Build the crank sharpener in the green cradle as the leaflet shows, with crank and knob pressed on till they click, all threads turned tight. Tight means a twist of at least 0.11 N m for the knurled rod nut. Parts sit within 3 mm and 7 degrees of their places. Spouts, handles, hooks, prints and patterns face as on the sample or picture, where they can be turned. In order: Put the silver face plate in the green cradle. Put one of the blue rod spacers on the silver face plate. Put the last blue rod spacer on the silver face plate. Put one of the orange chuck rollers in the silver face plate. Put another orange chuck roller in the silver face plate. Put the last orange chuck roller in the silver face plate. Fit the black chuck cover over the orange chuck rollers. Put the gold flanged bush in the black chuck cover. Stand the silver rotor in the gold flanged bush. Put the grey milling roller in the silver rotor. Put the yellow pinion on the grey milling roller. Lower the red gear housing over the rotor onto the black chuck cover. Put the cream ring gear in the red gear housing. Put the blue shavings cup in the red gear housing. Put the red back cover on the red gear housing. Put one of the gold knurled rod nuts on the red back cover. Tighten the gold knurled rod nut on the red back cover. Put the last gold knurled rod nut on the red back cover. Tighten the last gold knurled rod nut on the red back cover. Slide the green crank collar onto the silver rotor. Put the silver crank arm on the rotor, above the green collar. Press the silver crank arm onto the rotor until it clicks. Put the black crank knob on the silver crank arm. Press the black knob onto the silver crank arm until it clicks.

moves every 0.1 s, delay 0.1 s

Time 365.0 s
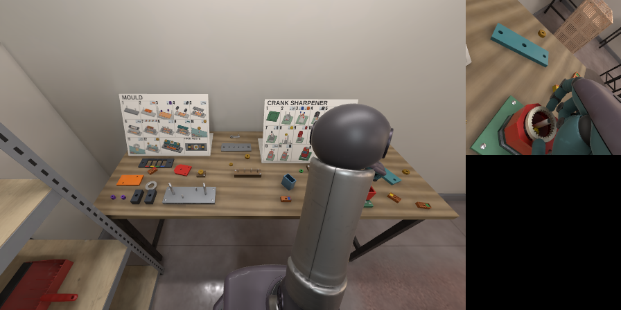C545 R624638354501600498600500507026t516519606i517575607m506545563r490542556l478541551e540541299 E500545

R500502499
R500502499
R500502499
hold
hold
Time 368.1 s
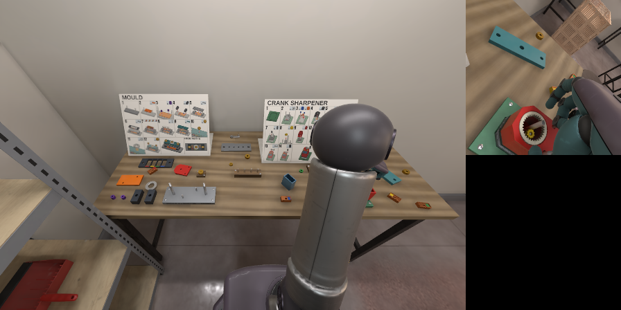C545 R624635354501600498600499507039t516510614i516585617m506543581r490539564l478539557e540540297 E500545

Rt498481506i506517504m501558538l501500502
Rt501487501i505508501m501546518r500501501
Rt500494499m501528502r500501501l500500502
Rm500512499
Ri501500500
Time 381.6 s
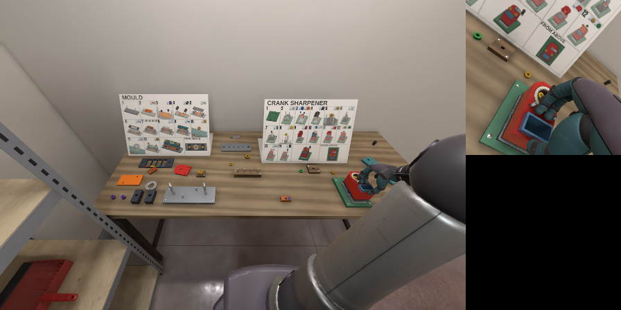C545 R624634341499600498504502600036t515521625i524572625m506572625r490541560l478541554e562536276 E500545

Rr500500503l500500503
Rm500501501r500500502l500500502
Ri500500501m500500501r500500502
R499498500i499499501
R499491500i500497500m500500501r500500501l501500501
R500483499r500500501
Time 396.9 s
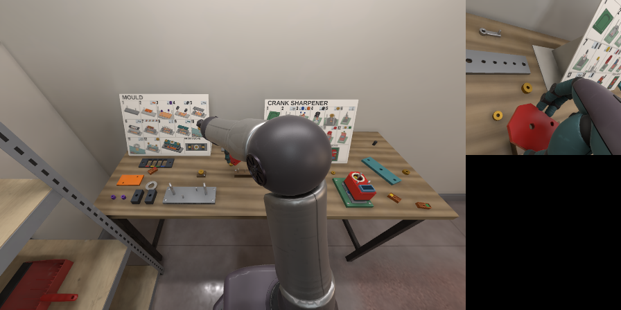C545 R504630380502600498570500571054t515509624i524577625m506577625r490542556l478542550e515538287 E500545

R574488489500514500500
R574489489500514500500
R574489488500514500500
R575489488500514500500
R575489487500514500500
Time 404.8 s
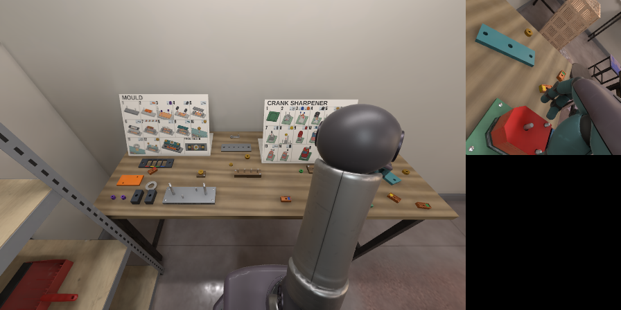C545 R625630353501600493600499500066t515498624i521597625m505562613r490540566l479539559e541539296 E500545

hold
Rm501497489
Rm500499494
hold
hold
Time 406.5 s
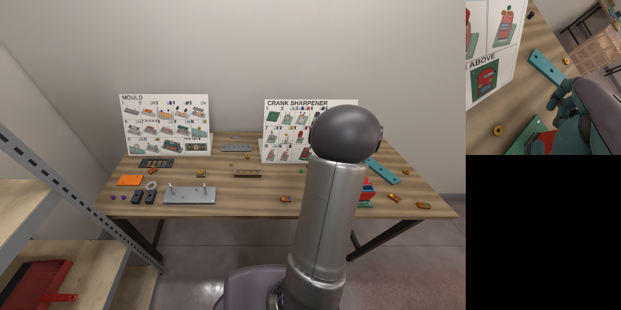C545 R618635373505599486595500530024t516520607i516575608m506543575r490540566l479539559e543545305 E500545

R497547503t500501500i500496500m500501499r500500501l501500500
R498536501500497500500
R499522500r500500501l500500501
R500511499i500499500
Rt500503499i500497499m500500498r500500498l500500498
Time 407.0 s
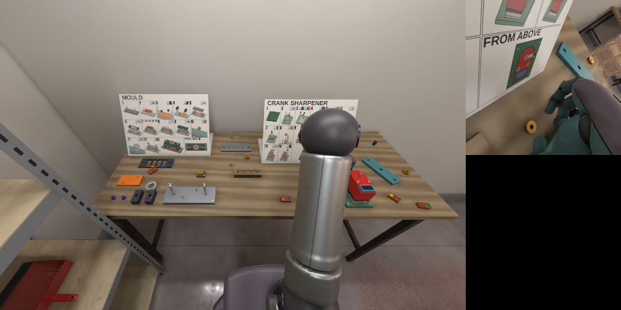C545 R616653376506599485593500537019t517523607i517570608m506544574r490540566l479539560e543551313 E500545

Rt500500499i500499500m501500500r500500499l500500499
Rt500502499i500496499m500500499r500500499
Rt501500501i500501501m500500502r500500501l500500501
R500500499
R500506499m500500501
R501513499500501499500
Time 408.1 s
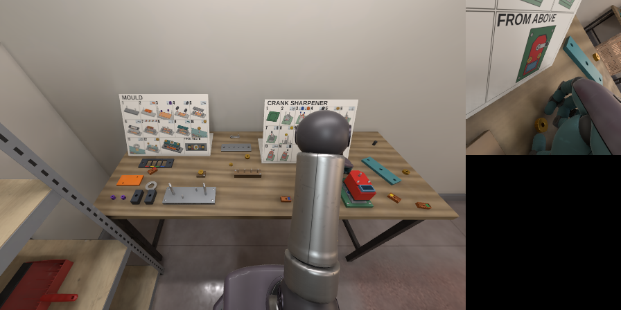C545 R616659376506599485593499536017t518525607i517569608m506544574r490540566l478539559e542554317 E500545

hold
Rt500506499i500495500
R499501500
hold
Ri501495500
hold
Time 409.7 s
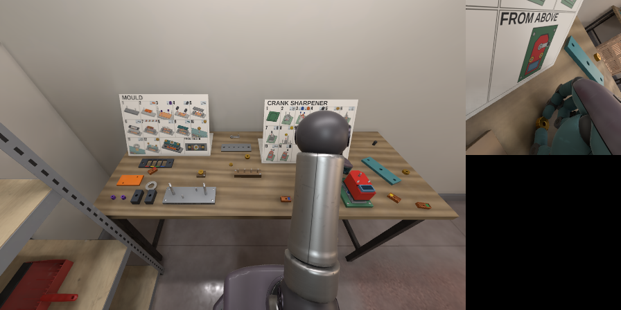C545 R616659376506599486593500536006t518532606i518561607m506544568r491540561l479539555e543554317 E500545

hold
Rm500501498r499501498
hold
R500494499l500501499
R500484499
R500469499m500500499r500502499
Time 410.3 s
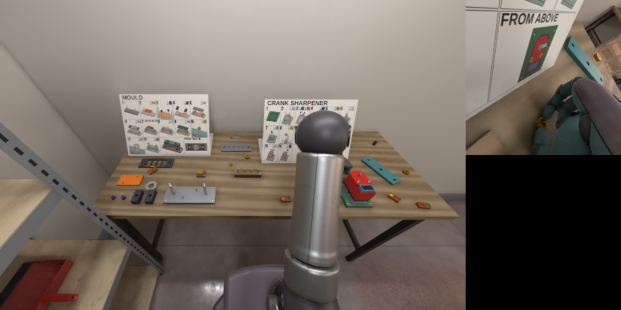C545 R616659376506599485593500536006t518532606i518561608m506545565r490541558l479541552e543554317 E500545

R499454498
R498444496
R497437492500499500500e500474464
R497439482e499473459
R497446469500498500500
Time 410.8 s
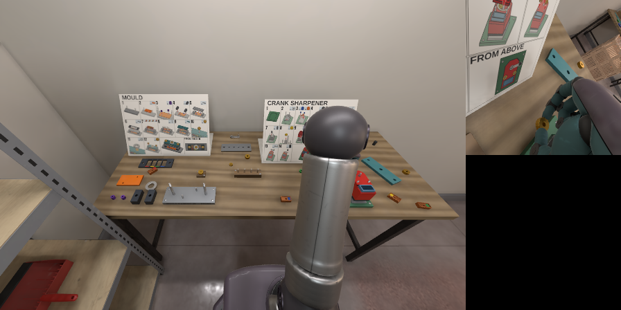C545 R616640375506599486593500537006t518532606i518561608m506545564r490543557l479541552e542547308 E500545

R498460455500498500500
R501475444500497500500
R506486440
R511492442500497500500
R513498453
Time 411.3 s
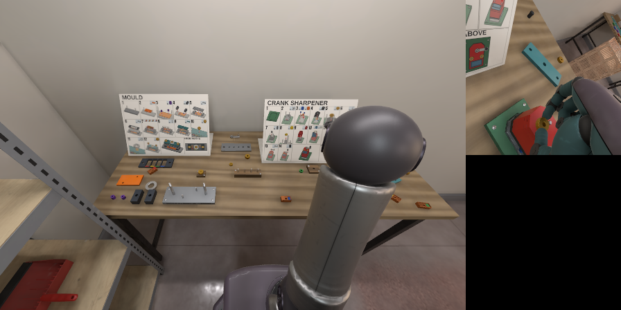C545 R616627357507599486592499540006t518532606i518561608m506545564r490543557l479541552e540536289 E500545

R511507469499498500500
R506512484
hold
hold
hold
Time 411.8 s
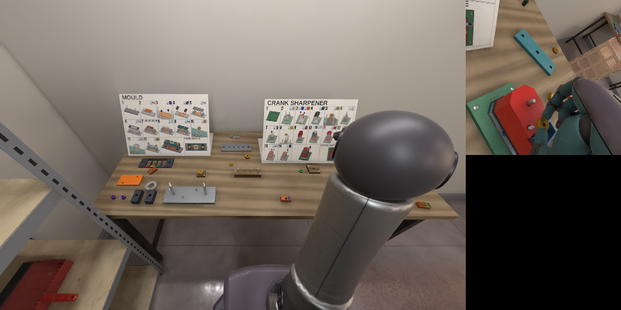C545 R619630347507599485591500542006t518532606i518561608m506545564r490543557l479541552e540534283 E500545

hold
R500500499
R501502499502499501500
R501503499503499502500
R501505498
R501506499
R500507499
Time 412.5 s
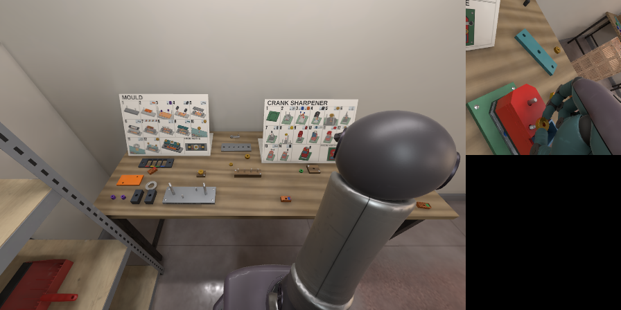C545 R619631347506599487591500542006t518532606i518561608m506545564r490543557l479541552e541534283 E500545

R500507499
R500506499
R500506499
R500505499
R500505499
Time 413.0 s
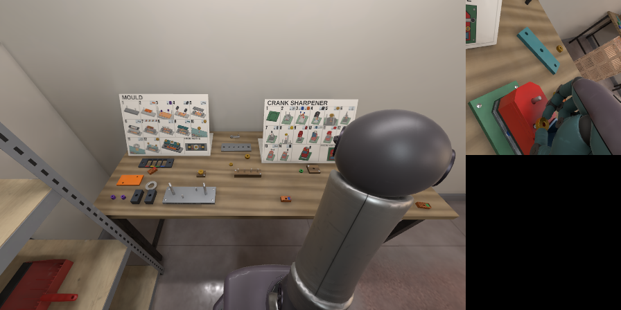C545 R619633347506599488591500542006t518532606i518561608m506545564r490543557l479541552e541534284 E500545

R500504499
R500504499
R500503499
hold
hold
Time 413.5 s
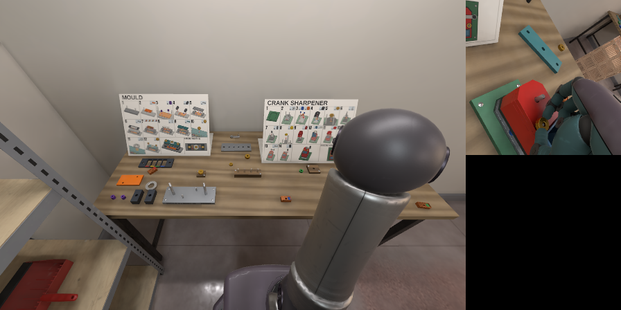C545 R619635347506599488591500542006t518532606i518561608m506545564r490543557l479541552e541535285 E500545

hold
R501501499505499499500i501495497
R500501499509501497500
R500501499510507497500m500500499r500500499l500501499
R499501499508517497500
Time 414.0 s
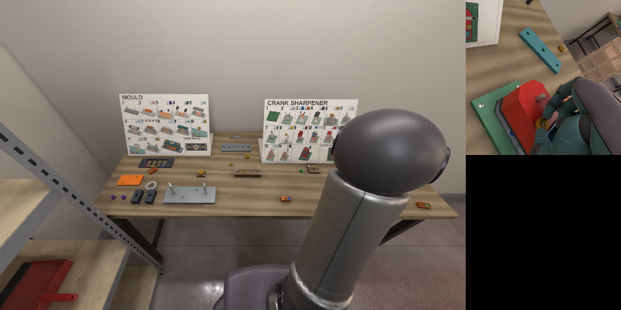C545 R619636347507599491590498543006t518532606i518561608m506545564r490543557l479541552e541535285 E500545

R499501500506536498500
R499501499505554498500
R499500500506567497500e480526555
R499500500506574497500
R499500500506576497500
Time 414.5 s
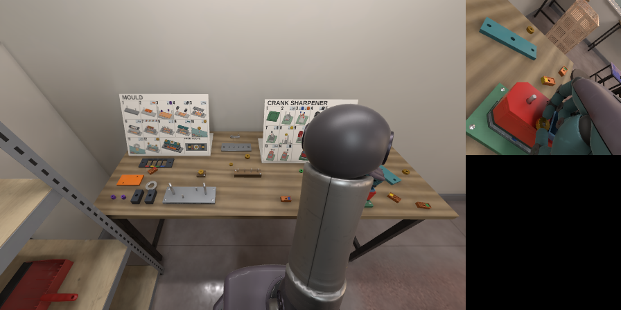C545 R619636347507600497600492495006t517532606i518561607m506545563r490542556l478542551e534539295 E500545

R499501500506577497500
R498501500506576498500
R498501501506576498500
R498501501506576499500
R499501501506573499500
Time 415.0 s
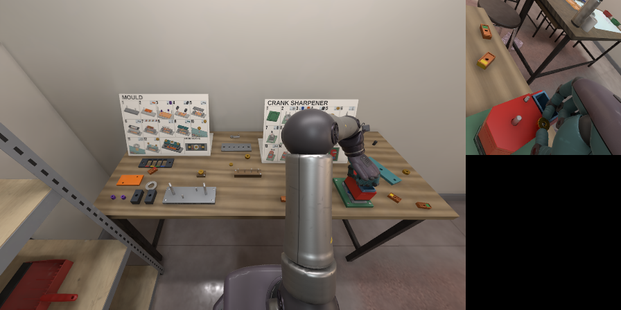C545 R619636347509600498548494412006t517532606i518561607m506545563r490542556l478542551e536554317 E500545

R499501501504553500500
R500501501502531501500
R500501500501513501500
hold
hold
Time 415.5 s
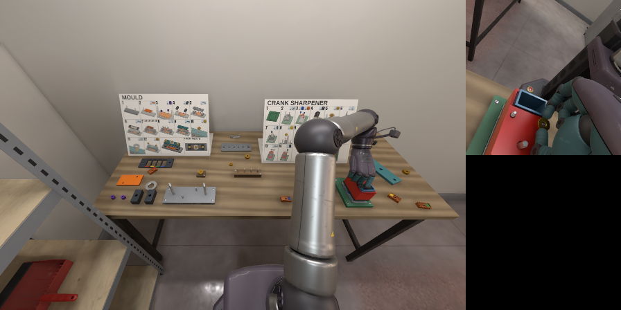C545 R618636347509600496483498401006t517532606i518561607m506545563r490542556l478542551e547565326 E500545

hold
R500500500500489501500i501496498
R500500499499477501500t500501500i500498500e487488492
R500499499497457502500t500499500i500501500
R501498498495442502500t500496501i500503500
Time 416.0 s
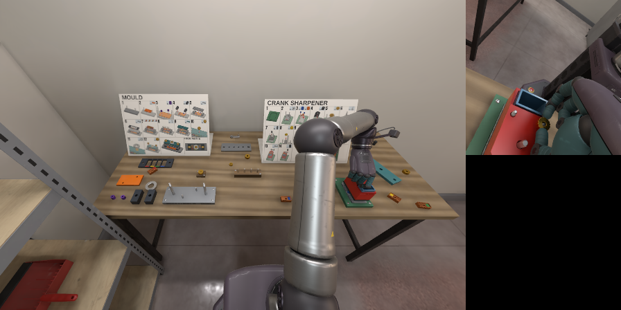C545 R618636347509600497490498401006t517532606i518561607m506545563r490542556l478542551e546563325 E500545

R500497498494431502500t500496500i500504500
R500497498493426502500
R500498498493424502500m500500502r500499501l500499501
R500499499493423502500t500499500m500499505r500499504l500500503e488457441
R500501499493423502500i499501500m500498507l500499504
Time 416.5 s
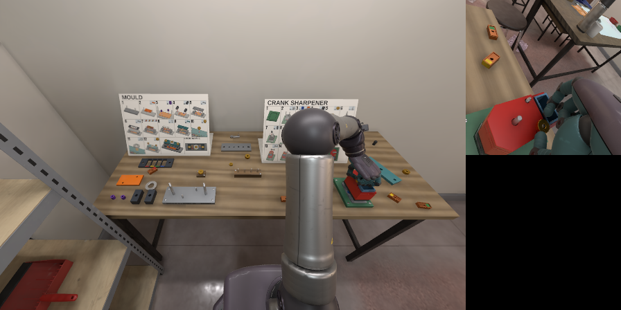C545 R619635347508600497569493428012t517528606i518566608m506545564r490542557l478542551e534549312 E500545

R500501500494423502500m500499507r500499507l501497504
R500502500495428501500m500500505l501498504
R499501500495434501500m500501504r500499504l501499504
R500500500496446501500r500500502
R500498500498464500500
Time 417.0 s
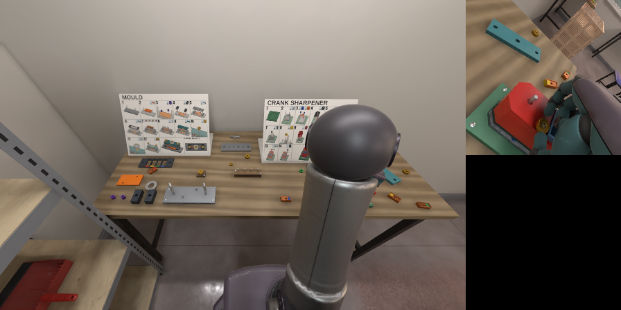C545 R619636347508600496598493520013t517527606i517567608m506543573r490540565l479539558e536536290 E500545

R501498499l500500501
hold
hold
hold
hold
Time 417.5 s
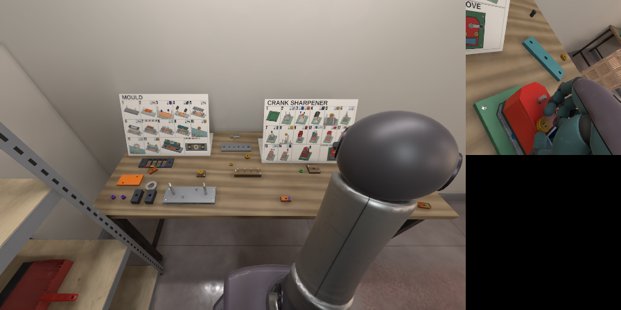C545 R619636347509600497587494549013t517527606i517567608m506544574r490540566l479539560e541534283 E500545

R501499499500502500500t500505500i500495500
R501499499501505500500
R500499499501512500500i501495500
R500500499502521500500t500498500i500495500
R500500499503538499500i500495500
R500500499504555498500t501501499i501498499
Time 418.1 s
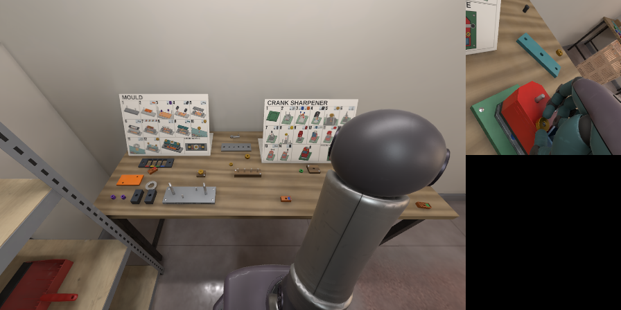C545 R619636347508600497591494540007t517530607i518562608m506544574r490540566l479539560e539535285 E500545

R499499499505568497500t501505498i501496497m500500497r500500497l500500498e478525555
R498498500506574496500t501508496i501494495l501500497
R498498500507577497500t501507497i501494496m500500497r500500497
R498499500507577497500t501508497i502491496m500500497r500500497l501501497
R497500500507577498500m500500497r500500497
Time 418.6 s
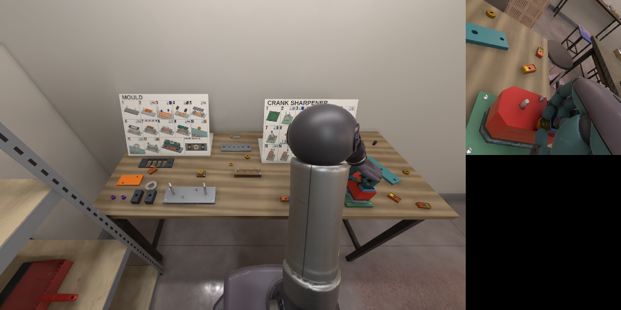C545 R619636347509600497590491458006t518532606i518560607m506544571r490540563l479539557e532544304 E500545

R497500501506577498500m500500497r500500497l500500498
R498500502506577499500m500500497r500500497l500500498
R499500502506573499500
R500500501505554500500t501508495m500500497r500501498l500501498
hold
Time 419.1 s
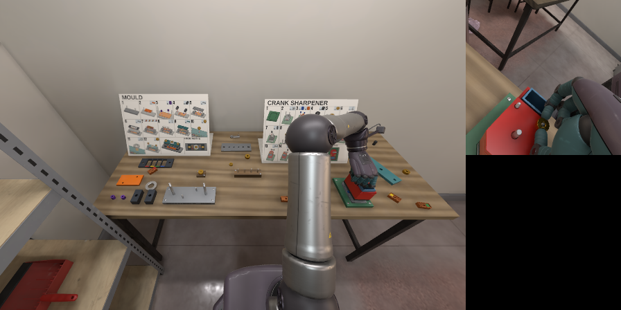C545 R618636347510599497509496400006t517531607i519560608m506544567r491540559l479540553e542561324 E500545

Rm500500497r499501498l500501498
hold
hold
Rm500501499r500502499l500501499
R501500499501498501500t501506497i501493497r500501500l500501500
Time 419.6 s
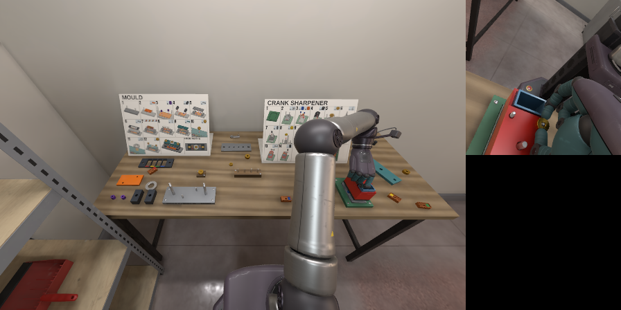C545 R618636347509600496482498402006t517532607i519560608m506544563r490541556l478541551e547565326 E500545

R501500499500489501500t500502499i500498499l500500501
R501499499499477501500t500499500i500501500m500499501r500499500l500499501
R501498499497458501500t500496501i500503500r500499500e475478484
R501497498495443501500t500494501i500505500
R500497498494431502500t500496500
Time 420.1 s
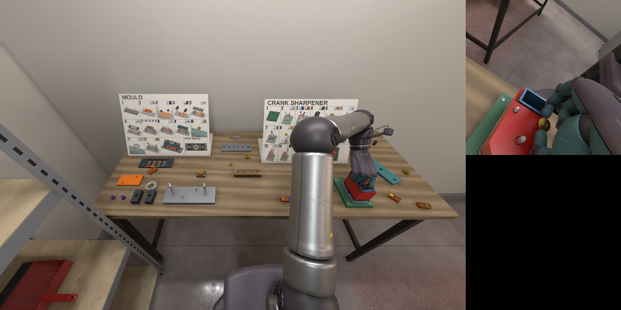C545 R618636347509600497509497400009t517529607i519563608m506544563r490541556l478541552e543562324 E500545

R500498498493426502500t500499499i499503500m500500503r500499502l501500502
R501499498493423502500m500500506r500499504
R501500499493423502500m500500506l501499505
R500501499493422502500i499500499m500500506r500500506
R499501500493424502500m500500505l500500503
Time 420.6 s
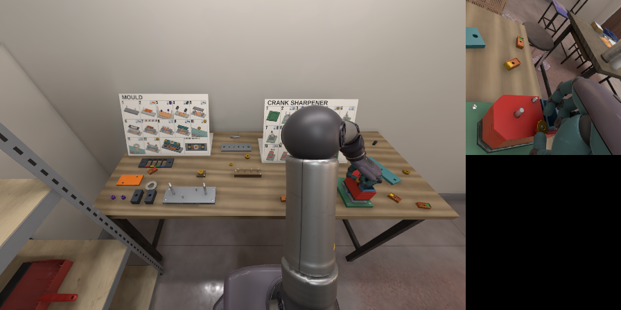C545 R619635347508600497588491453013t517527607i518567608m506544569r490540560l479540555e532546308 E500545

R499502500494429502500r500500504l500500502
R499502500495436502500m500500502l500500502
R500501499496446501500r500500502
R501499499498463500500
Rl500499501
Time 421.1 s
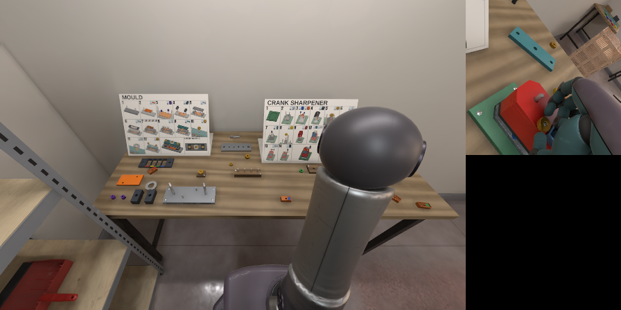C545 R619636347508600496592494539013t517527607i517567607m506543574r490540566l478540559e538535287 E500545

hold
hold
Rl501500500
hold
Rt500505499i500495500
R500499499501502500500
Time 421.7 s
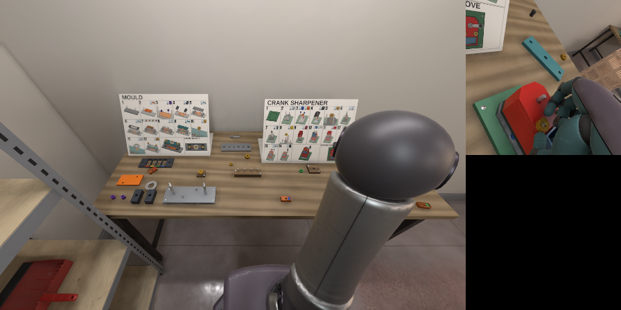C545 R619636347509600497587494549013t517527607i517566607m506543574r490540566l479539560e541534283 E500545

R500499499501506500500t500505500
R500499499501513500500t500498500i501495500
R500500499502524500500
R499500499503542499500t500500499i500499499e479511533
R499500499505558498500t501505498i501497497m500500498r500500497l500500498
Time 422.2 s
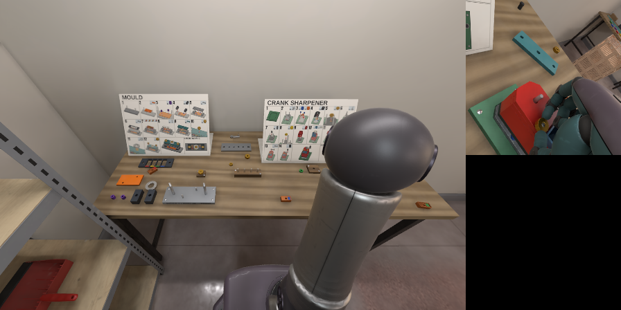C545 R619636347508600497594494534008t517529606i518560608m506543574r490540566l479539560e538535286 E500545

R499499499506570497500t501508497i501494496m500500497
R499498500506575496500m500500497r500500497l501500497
R498499500506577497500t501508497i501492497m500500497r500500497
R498500501506577497500m500500497r500500497l501500498
R498500501506577498500m500500497r500500497l500500498
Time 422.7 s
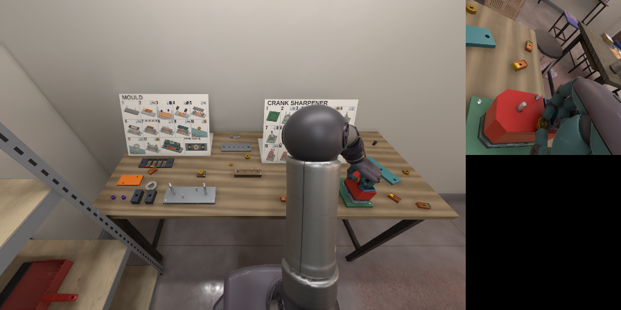C545 R619636347509600497583491445005t517532606i518560608m507544570r490540562l479539556e532545306 E500545

R498501501507577498500m500500497r500500497l500500498e533545548
R499501501507577499500
R499501501506570499500m500500497r500501497l500501498
R500500501504549500500
hold
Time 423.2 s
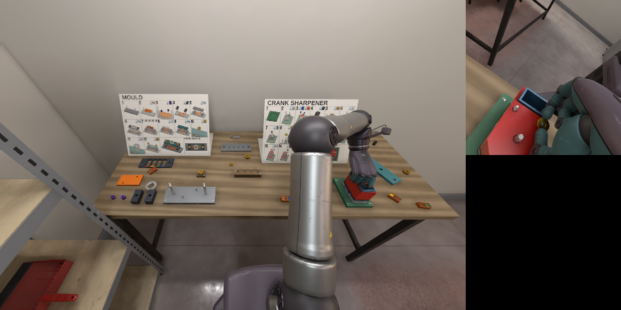C545 R618636347510599497497497400005t517532607i518560608m507544565r490540558l479540553e542561324 E500545

Rm500501498r499501499l500501499
hold
hold
Rr500501499l500501499
R501500499501497500500t500505497i501494497
R501500499500487501500t500501499i500498499r500500501l500499500
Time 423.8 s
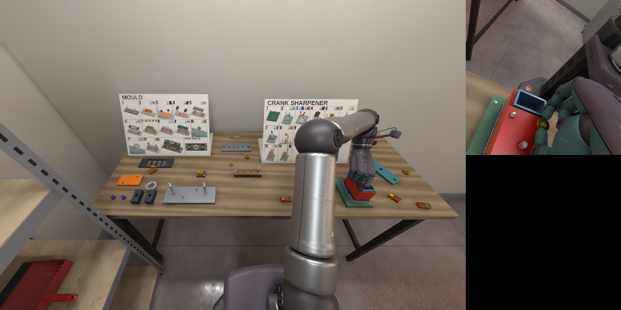C545 R618636347509600496482498402006t517532607i518560608m507545563r490542557l478541552e547565326 E500545

R501499499498473501500t500498500i500501500r500499501l500499501
R501498498497455502500t500495501i500504500
R501497498495440502500t500495501i500505500
R500497498494430502500t500497500
R500498498493425502500i499502500m500499504r500500502l501499502
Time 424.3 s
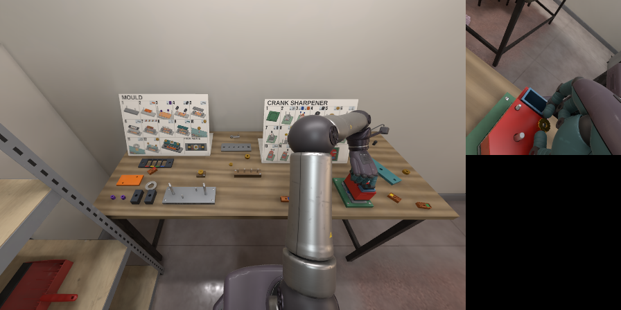C545 R618636347508600498520496402012t517528607i518564608m507545563r490541557l478541552e540559322 E500545

R500499499493423502500m500499507r500500504l501498503
R501500499493423502500m500498507r500499503l501499505e490456440
R500501499493423502500m500500506r500500502
R500502499494425502500m500500504r500500502l500500503
R499502500495430502500m500501503r500500502
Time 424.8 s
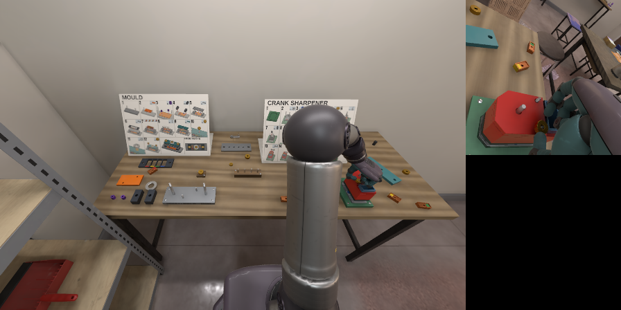C545 R619635347508600497594491466013t517527607i517566608m507543571r490540561l479539557e532543303 E500545

R499502500496436502500r500500502l500500502
R500500500497449501500r500500502
R501498499499467499500r500500502
R501497499500483499500r500500502
hold
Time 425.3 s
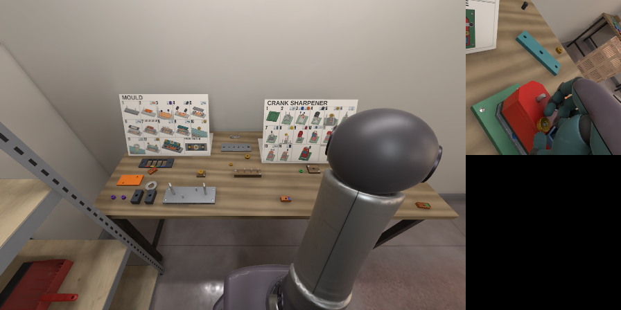C545 R619636347508600496590495544013t517527607i517566608m507544574r490541564l478539559e540534284 E500545

hold
hold
hold
R500500499500502500500t500505500i501495500
R500500499501505500500
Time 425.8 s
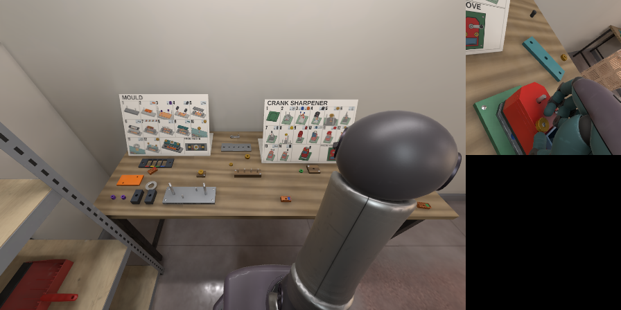C545 R619636347509600497587494549013t517527607i517566608m507544574r490541566l478539559e541534283 E500545

R500500499501512500500i501495500
R500500499502521499500t500500499i500495500
R500500499503539499500i500498499
R499500499504555498500t501503498i501496497m500500498r500500498l501500498
R499499499506568497500t501507497i501494496m500500497r500500497e477526555
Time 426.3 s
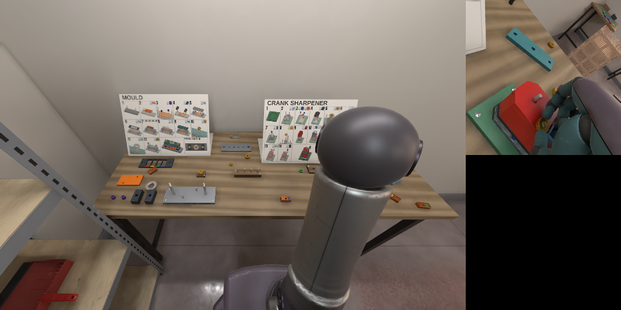C545 R619636347508600497597493524007t517530606i518561608m507544574r490541566l478539559e537535288 E500545

R498498500506574497500i501494497m500500497l501500497
R499498500506577497500t501508497i501492497m500500497r500500497
R498499500506577497500m500500497r500500497l501500498
R498500500506577498500m500500497l500500498
R497501501507577498500i502491495m500500497r500500497l500500498
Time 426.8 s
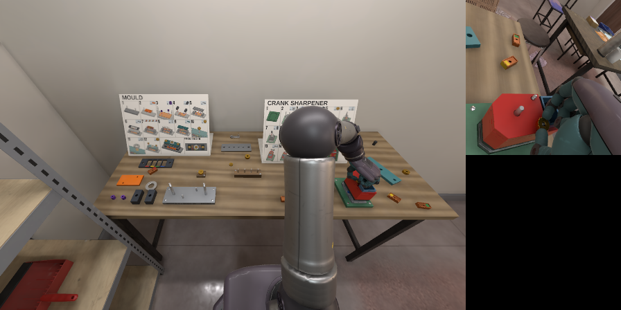C545 R619636347509600497573492432005t517532607i518560608m507544569r490540561l479539556e532548310 E500545

R498501501507577499500
R499500501506573499500m500500497r500501497l500501498
R500500501504554500500
hold
Rm500501498r499501499l500501498
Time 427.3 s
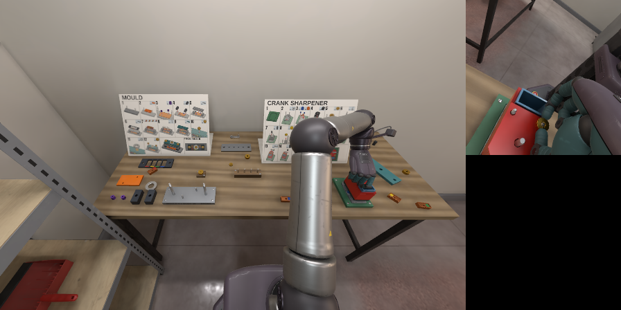C545 R618636347509599496488497401005t517532607i518560608m507544565r490541557l479540553e544564326 E500545

hold
hold
Ri501491496r500501499
R501500499501498500500t501506497i501493497
R501500499500490501500t500502499i500498499
